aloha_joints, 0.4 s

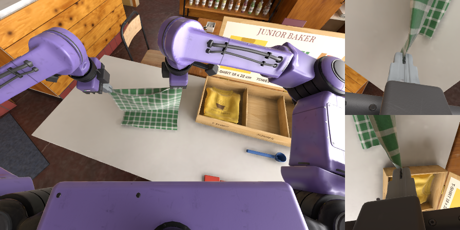R joints 99 25 102 111 -52 -125 39, 447 -16 282, 33 1 -94, 94 0 33, 2. L joints 98 70 101 130 -55 -114 6, 444 240 261, 33 0 -94, -94 -1 -33, 3. Torso joints 701. Base. Head 0 60. Camera 117 0 640, 50 0 -87, 0 -100 0
[1.707, 1.229, 1.766, 2.261, -0.968, -1.981, 0.112, 0.03, 1.721, 0.435, 1.787, 1.939, -0.913, -2.183, 0.675, 0.02, 0.701, 0.000, 0.000, 0.000, -0.001, 1.052]

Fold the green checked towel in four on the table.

[1.887, 1.250, 1.826, 2.301, -0.719, -2.140, 0.234, 0.05, 1.929, 0.434, 1.805, 1.967, -0.705, -2.234, 0.767, 0.01, 0.700, 0.000, 0.000, 0.000, -0.001, 1.049]
